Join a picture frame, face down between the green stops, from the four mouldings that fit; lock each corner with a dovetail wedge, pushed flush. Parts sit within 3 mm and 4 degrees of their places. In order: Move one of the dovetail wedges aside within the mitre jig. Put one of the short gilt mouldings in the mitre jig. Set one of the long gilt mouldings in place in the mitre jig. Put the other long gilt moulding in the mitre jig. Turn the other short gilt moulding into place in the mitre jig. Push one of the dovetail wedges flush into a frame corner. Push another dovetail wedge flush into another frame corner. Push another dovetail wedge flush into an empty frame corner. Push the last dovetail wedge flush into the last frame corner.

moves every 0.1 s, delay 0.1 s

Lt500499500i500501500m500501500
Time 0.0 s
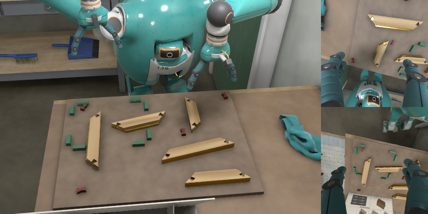C543 R447669506499600501594500535126t500425646i512574647m488574647e390632549 L539686482500600500406500465126t500575645i512426647m488426647e587643537

L497503502t500491500i500509500m500509500
L491507506500499500500t500488500i500512500m500512500
L482513513500497500500t500489500i500511500m500511500
L472520519500495500500t500491500i500511500m500511500
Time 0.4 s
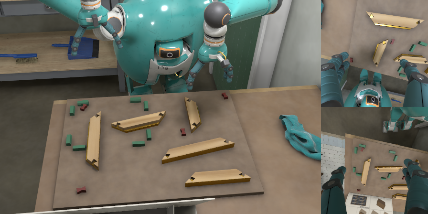C543 R447669506499600501594500535126t500425646i512574647m488574647e390632548 L535689484500600500407500464110t500564646i512437647m488437647e587644536

L465526524500494500500t500493500i500511500m500511500
L462528526500494500500t500494500i500511500m500511500
L462528526500494500500t500494500i500511500m500511500
L462528525500494500500t500494500i500511500m500511500
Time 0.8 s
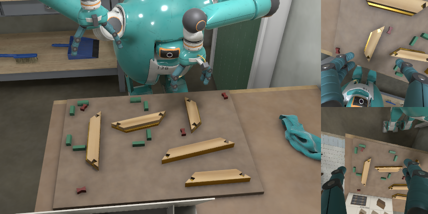C543 R447669506499600501594500535126t500425646i512574647m488574647e390632548 L519700495501600500410500456090t500556646i512449647m488449647e583645534

L463528525500494500500t500493500i500511500m500511500
L462528526500494500500t500492500i500511500m500511500
L463527526500494501500t500491500i500512500m500512500e476502494
L464526525500494501500t500491500i500512500m500512500
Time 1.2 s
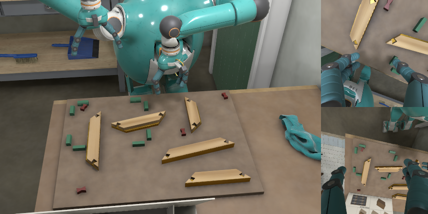C543 R447669506499600501594500535126t500425646i512574647m488574647e390632549 L503712507501600500415500448068t500548646i512462647m488462647e573647531

L471522520500495500500t500491500i500505500m500505500
L479516514500497500500t500491500i500506500m500506500
L489508507t500489500
L496503503t500499499i500502499m500502499
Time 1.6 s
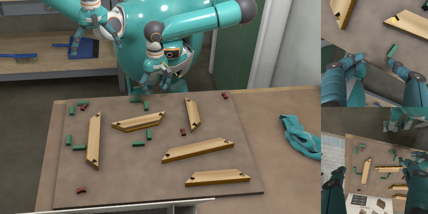C543 R447669506499600501594500535126t500425646i512574647m488574647e390632549 L494719513501600500418500443052t500538646i512469647m488469647e566648529

Lt500492498i500508498m500508498
Lt500495500i500501500m500501500
Lt500491499i500505499m500505499
Lt500500501i500498501m500498501 B500499499
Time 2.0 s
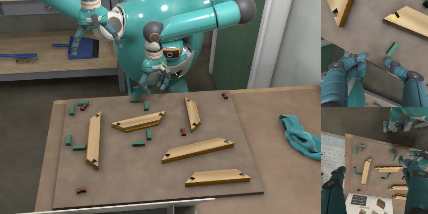C543 R447669506499600501594500535126t500425646i512574647m488574647e390632549 L493720513500600500418500443039t500530645i512474646m488474646e565649529

Lt500499500 B501496497
B502490492
L499500499 B502484488
Li500499500m500499500 B503479483
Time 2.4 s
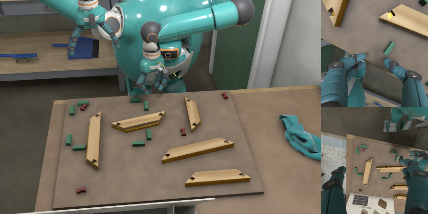C543 R442669505499600501594501533126t500425646i512574647m488574647e386632549 L488719512500600500416500445039t500529645i512473647m488473647e561649526

B504474480
B505470477
B505467474
B505465472
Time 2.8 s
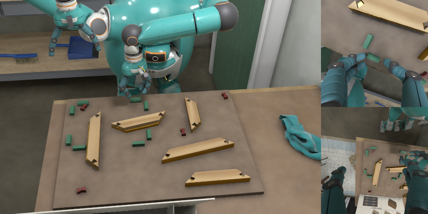C543 R424669503499600501596500526126t500425646i512574647m488574647e371632551 L471719506500600500413500451040t500529645i512472647m488472647e544649516

B505464472
B505464472
B505465472
B505467474
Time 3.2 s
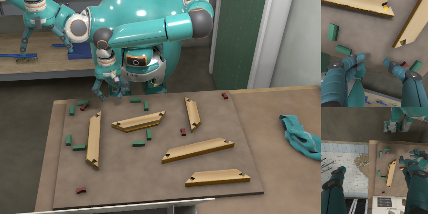C543 R402669502500600501598500518126t500425646i512574647m488574647e353632555 L449719502500600500409500459040t500529645i512472647m488472647e523649505

B504470476
B504474479
B503478483
B503483487
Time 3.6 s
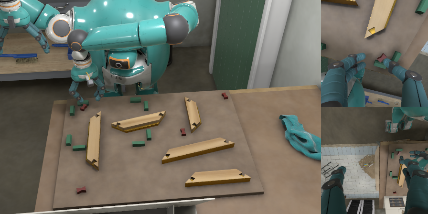C543 R385670503500600501599500512126t500425646i512574647m488574647e340632559 L432719500501600500406500465040t500529645i512472647m488472647e506649498

B502489491
B501495496
hold
hold
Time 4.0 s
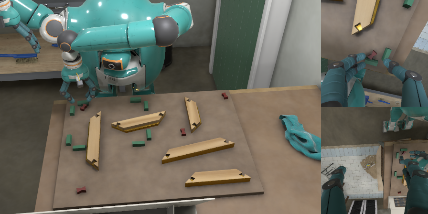C543 R381669504500600501599500510126t500425646i512574647m488574647e337632560 L428719500501600500406500466040t500529645i512472647m488472647e502649497

hold
hold
L507503504
L515506507
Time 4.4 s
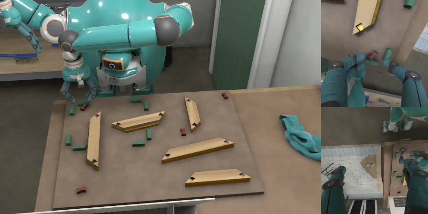C543 R381670504500600501599500510126t500425646i512574647m488574647e337632560 L429720500500600500406500466040t500529645i512472647m488472647e503649496

L519511508499501500500
L517515508
L510516505
L503513501
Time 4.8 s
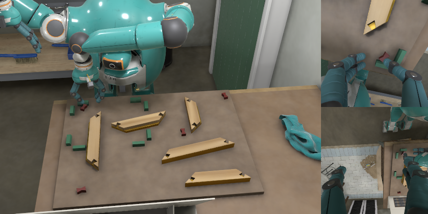C543 R381669504500600501599500510126t500425646i512574647m488574647e337632560 L436725503500600499406500467040t500529645i512472647m488472647e508650495

L500507498
L500503495
L501502493
L501501493t500501501
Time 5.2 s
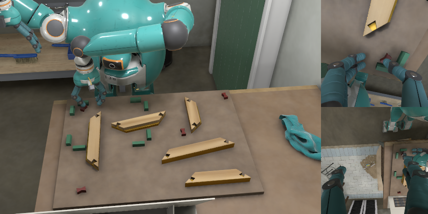C543 R381669504500600501599500510126t500425646i512574647m488574647e337632560 L435727502500600498406499467039t500528645i512472647m488472647e508651495

L501497496t500502501
L499491498
L491484498
L484482496
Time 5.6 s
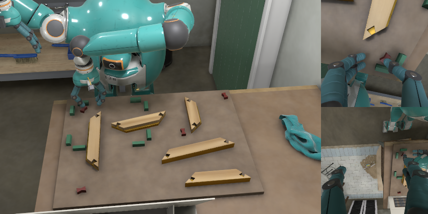C543 R381669504500600501599500510126t500425646i512574647m488574647e337632560 L434723500500600499406500467041t500530646i512472647m488472647e508650495

L484487496t500499500
L487493497
L493497498
hold
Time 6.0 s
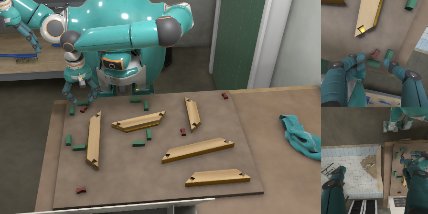C543 R381669504500600501599500510126t500425646i512574647m488574647e337632560 L429719499501600499406500467040t500529646i512472647m488472647e503649496

hold
hold
L500500499500505500500t500494500i500505500m500505500
L500500499500512500500
L500501499500521500500i500505500m500505500
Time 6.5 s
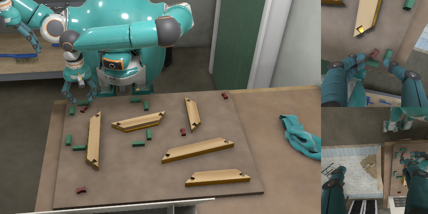C543 R381669504500600501599500510126t500425646i512574647m488574647e337632560 L429719499500600499404500472036t500526646i512474647m488474647e503650496

L501501499500528500500t500496500i500505500m500505500
L501501498500532500500t500496499i500503499m500503499
L501500498500532499500t500488496i500508497m500508497e501505498
L500500499500524499500t500496499i500503499m500503499
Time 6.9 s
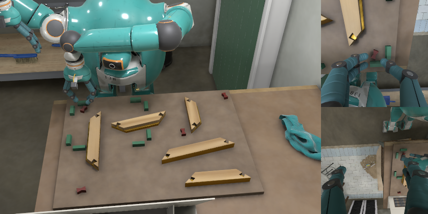C543 R381669504500600501599500510126t500425646i512574647m488574647e337632560 L429720498500600499400500508026t500522646i512479647m488479647e504652495

L499500500500516500500t500492498i500506499m500506499
L500501500500508500500t500505502i500498502m500498502
hold
hold
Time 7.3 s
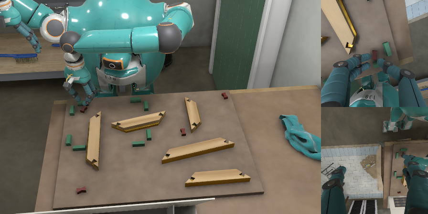C543 R381669504500600501599500510126t500425646i512574647m488574647e337632560 L429720498500600499406501534016t500516644i512483646m488483646e504654494

Lt500503501
L500501500
L500504500
L500509500
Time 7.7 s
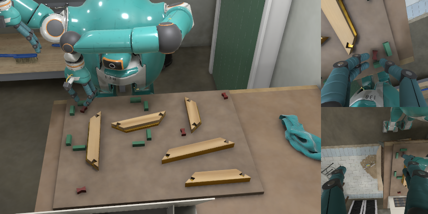C543 R381669504500600501599500510126t500425646i512574647m488574647e337632560 L429720498500600499406501533022t500520646i512481647m488481647e504654494

L500515500
L500519500
L500517500
L500512500t500496500i500504500m500504500
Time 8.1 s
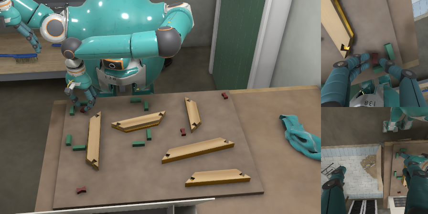C543 R381669504500600501599500510126t500425646i512574647m488574647e337632560 L429727498500600499406501533022t500520646i512481647m488481647e503658493

L500506500t500495500i500505500m500505500
L500503500t500495500i500505500m500505500
Lt500495500i500505500m500505500
Lt500495500i500505500m500505500
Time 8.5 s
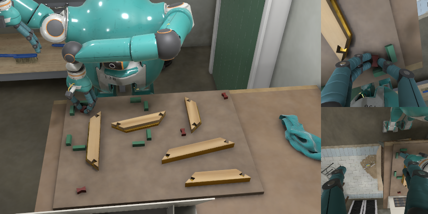C543 R381669504500600501599500510126t500425646i512574647m488574647e337632560 L429729498500600499406501533012t500515646i512486647m488486647e503659493

Lt500495500i500506500m500505500
Lt500498499i500502499m500501499
Lt500495498i500504498m500503498
Lt500492496i500506497m500506497
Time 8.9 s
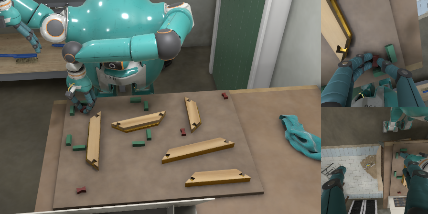C543 R381669504500600501599500510126t500425646i512574647m488574647e337632560 L429729498500600499406501533010t500514646i512487647m488487647e503659493

Lt500491496i500507497m500507497
Lt500491496m500506498
L500499500i500507497m500506498
L500493500
